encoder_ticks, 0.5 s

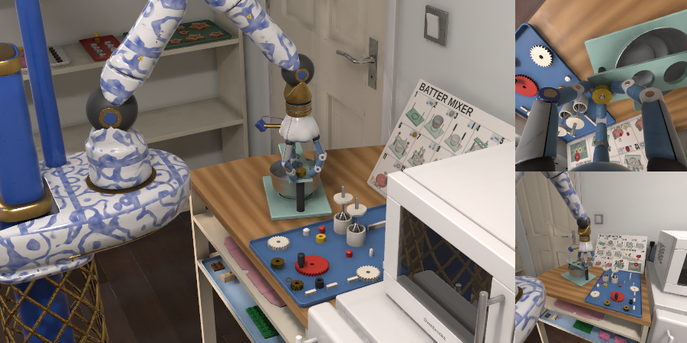R joints 19 28 5 114 -5 38 -37, 463 -109 923, 0 -1 -100, 90 44 0, 37, tips 0 -26 147, 22 13 146, -23 14 147. Torso joints 564. Base. Camera -266 -1564 1753, 35 82 -45, 91 -41 -4
2266,2362,2107,3350,1992,2478,1631,37,0,-26,147,22,13,146,-23,14,147,564,0,0,2048

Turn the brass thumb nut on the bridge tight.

2264,2362,2107,3351,1992,2478,1635,24,0,-19,147,17,10,146,-16,9,147,564,0,0,2048
